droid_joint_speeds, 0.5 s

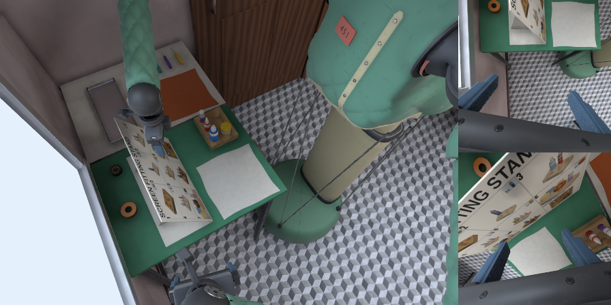R joints 88 50 -110 118 79 -72 95, 650 -199 1076, 0 0 -100, -41 -91 0, 83. L joints 47 50 -44 109 88 -94 -57, 714 246 1180, -10 -39 -91, -97 26 0, 110. Torso joints 924. Base. Camera 701 337 1880, -24 -42 -87, -87 49 0

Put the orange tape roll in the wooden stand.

[0.04, -0.28, 0.10, -0.51, 0.24, -0.05, -0.28, 0.25, 0.00, 0.00, 0.00, 0.00, 0.00, 0.00, 0.00, 0.00, 0.000, 0.000, 0.000, 0.000]
